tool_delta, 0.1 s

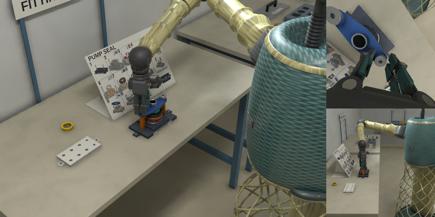R -87 991 1386, 0 100 0, -18 0 -98, 38. Base. Camera 1112, 0 58 81, 100 0 0

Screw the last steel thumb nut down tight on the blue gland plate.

R500500500500500459499 B500500500
